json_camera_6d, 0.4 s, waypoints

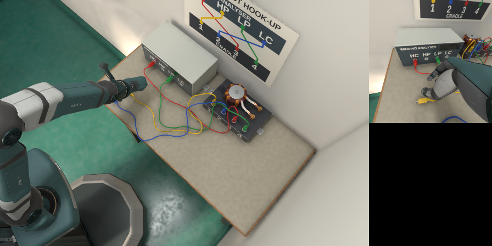R -198 -158 1127, -28 -15 95, 95 -15 26, 12, tips 15 28 124, 15 67 126, 7 43 74. Camera 1087, -2 -35 -94
{"arm": {"position": [-0.198, -0.158, 1.127], "rotation": [-0.107, -0.977, -0.182, 0.954, -0.153, 0.258], "gripper": 0.012, "thumb": [0.015, 0.028, 0.124], "index": [0.015, 0.067, 0.126], "middle": [0.007, 0.043, 0.074]}}

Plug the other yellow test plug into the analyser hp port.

{"arm": {"position": [-0.217, -0.122, 1.149], "rotation": [-0.523, -0.850, -0.059, 0.839, -0.526, 0.140], "gripper": 0.012, "thumb": [0.015, 0.028, 0.124], "index": [0.015, 0.067, 0.125], "middle": [0.006, 0.043, 0.073]}}
